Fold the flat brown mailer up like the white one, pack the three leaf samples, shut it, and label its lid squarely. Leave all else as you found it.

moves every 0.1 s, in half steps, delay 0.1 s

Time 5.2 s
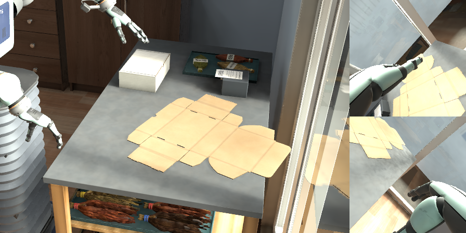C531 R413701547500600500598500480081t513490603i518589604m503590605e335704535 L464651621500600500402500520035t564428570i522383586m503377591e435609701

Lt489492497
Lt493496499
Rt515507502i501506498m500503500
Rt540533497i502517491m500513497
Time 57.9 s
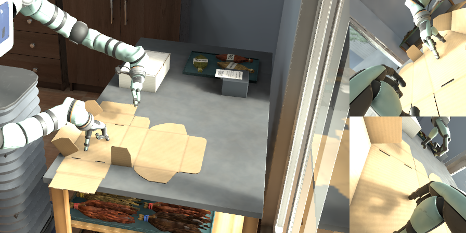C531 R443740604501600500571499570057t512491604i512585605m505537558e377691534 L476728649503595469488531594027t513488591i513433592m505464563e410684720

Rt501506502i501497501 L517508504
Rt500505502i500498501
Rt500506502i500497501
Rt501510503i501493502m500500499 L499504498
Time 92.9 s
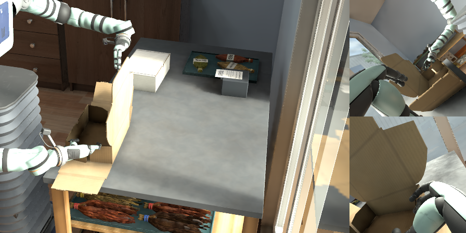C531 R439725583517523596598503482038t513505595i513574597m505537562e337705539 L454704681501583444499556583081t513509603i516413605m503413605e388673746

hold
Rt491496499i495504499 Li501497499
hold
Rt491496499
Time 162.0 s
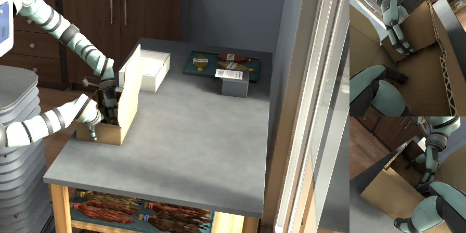C531 R443735609502600505535495594041t513525604i518577605m503580605e377696543 L451740643502600498457503590081t513507602i518411604m503410605e399688725

Rt499497500i500497501
Rt500502499i500494501m500498500
Rt500508497i499490500m500496500
Rt501514495i499487500m500494500
hold
Rt501508498i500490500m500496500
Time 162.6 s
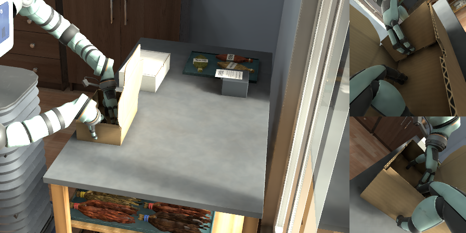C531 R443735609502600505535495594031t513531602i517571605m503577605e377696543 L451740643502600498457503590081t513507602i518411604m503410605e399688725

Rt501508498i500492499m500496500
Rt501508498
R501498502t501509497i500492499m500496500
Rt501510497i500492499
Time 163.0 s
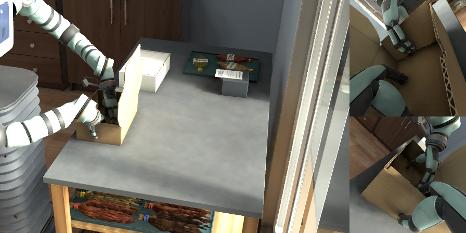C531 R443735609502600505535495594023t513533602i517567605m503572605e377696543 L451740643502600498457503590081t513507602i518411604m503410605e399688725

Ri500491499m500497500
Rt501511497
Rt501511496m500498499 Lt499498501
Rt501512496i500491499
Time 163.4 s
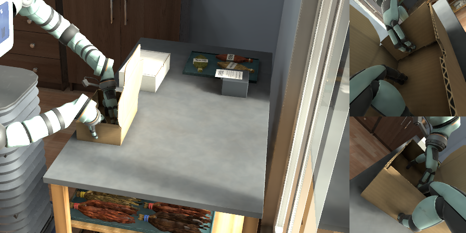C531 R443735609502600505535495594021t513534603i518565605m503569605e377696543 L451740643502600498457503590081t513507602i518411604m503410605e399688725

Rm500498499 Lm501517502
Rm500498500
hold
Lt500499500
Rt501512495
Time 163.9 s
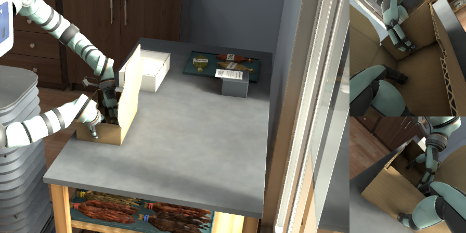C531 R443735609502600505535495594020t513534603i518565606m503569605e377696543 L451740643502600498457503590081t513507602i518411604m503410605e400688725

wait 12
R499500503502500499500
R499502503504500499500t502520490i499486496m500495499 Lm500516501
Rt504526486i499480495m500493499
Rt504526485m500493499
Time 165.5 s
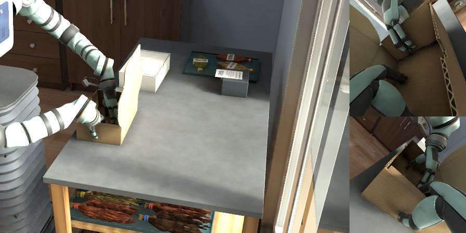C531 R443736609503600507535493594017t513535602i518564605m503567605e376696543 L451740643502600498457503590081t513507602i518411604m503411605e400688725

Rt504526486i499481495m500493499
R500498504 Lm501514502
Rt503523487i499481495
Lm501513503
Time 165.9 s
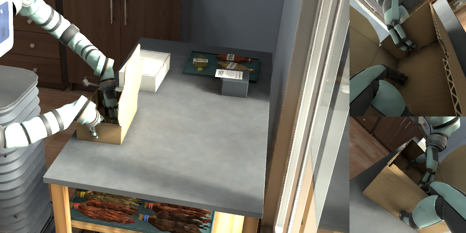C531 R442736609503600506535493594013t513539602i517562605m503566605e376696543 L451740643502600498457502590081t513507602i518411604m503413605e400688725

Lm501512503
R500498504502500499500
R499498503511500496500 Lm502511503
R499498498521500492500
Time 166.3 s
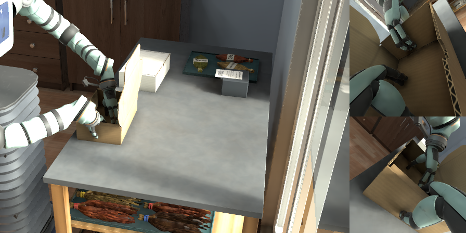C531 R442736609503600507534493594012t513539602i517562605m503566605e376696543 L451740643502600498457503590081t513507602i518411604m503413605e399688725

R499498496529500491500e464520501 Lt500499500m502510503
R499498496531500490500
R499496496530500489500
R500498494526502490500 Lm501510502
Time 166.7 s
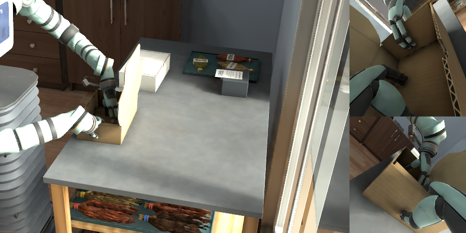C531 R442736609509596525533474591012t513539601i517562605m503565605e369700543 L451740644502600498457503590081t514507602i518411604m504412606e399688725

R499498492519502493500 Lm501510502
Lm500510502
R500500494
Lm499509502
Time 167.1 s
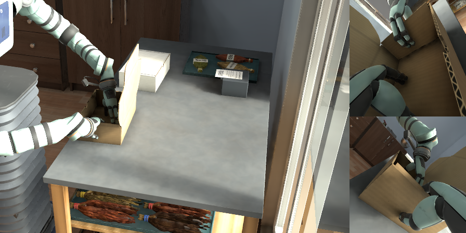C531 R442736609513593533533465587013t512536602i517560605m503564605e366701543 L451740644502600497457503590081t514506602i518411604m505412606e399688725

Lm499508502
hold
Lm498507502
hold
Rt506525486i500484496
Lm498507501
Lm498506501
hold
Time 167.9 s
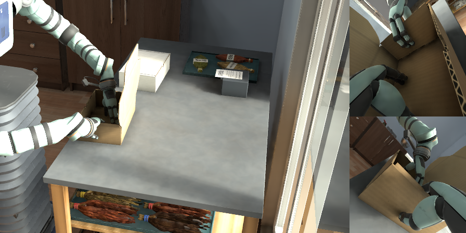C531 R442736608513594533533465587013t512536602i518560605m504564605e366701543 L450740644502600498458503591081t514507602i518411604m504412605e399688725

Lt499499500m498505502
hold
hold
Lt498500500m497505502
Lm497504502
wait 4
Lm498503503
hold
Rt506526485
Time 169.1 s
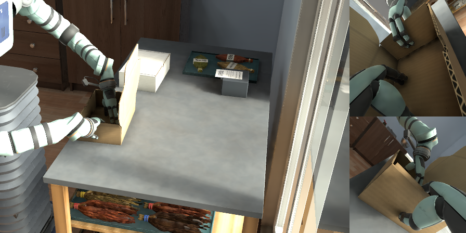C531 R443736608513594533533465587013t512536602i518560605m504564605e366701543 L450740644502600498458503591081t513506602i518411604m504412605e400688725

Lm497503502
Lm497502502
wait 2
Lm498502501
hold
Lm498501501
Lt499500500
hold
Lt500500501
Lm497501501
Lm497500501
hold
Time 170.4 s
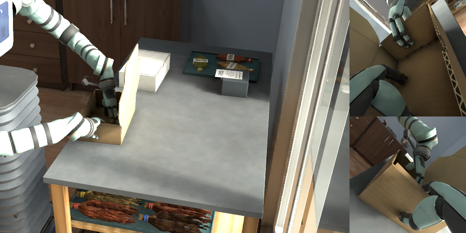C531 R443736608513594533533465587013t513536602i518560605m504564605e366701543 L450740644502600498458503591081t513506603i518411604m504411606e400688725

Rt507526485 Lt500500499
hold
hold
Lm497500501
hold
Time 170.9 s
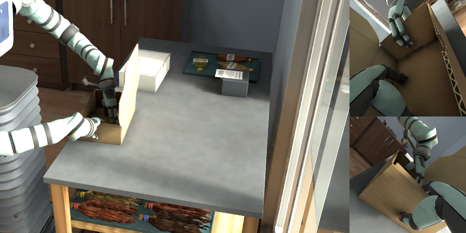C531 R443736608513594533533465588013t513536602i518560605m504564605e366701543 L450740644502600498458503591081t513506602i518411604m504411605e400688725

Lm497499501
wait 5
Lt501500501
hold
Rt508525486i499485496m500497499
R498500501499496503500t507519491i499490498m500500499
R500498504487496505500t506514494i499494499m500502500 Lm497498501
R501498508479496508500t506510496i499497499m500503500
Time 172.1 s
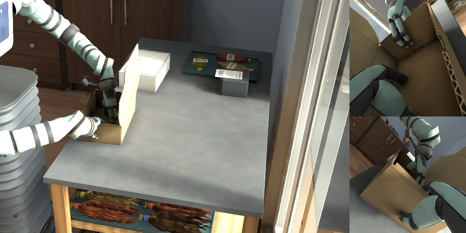C531 R442736608511595528533470590013t513537602i518560605m504565605e367701543 L450740644502600498458502591081t513506603i518411604m503411605e400688725

R501498513476496509500t505507497i499498499 Lt501500500
R501498515474496510500t504505498i499499500
R501498515472496511500t503505498i499500500m500501500 Lm497496501
R502500510481498507500t503505498i500501500m500501500
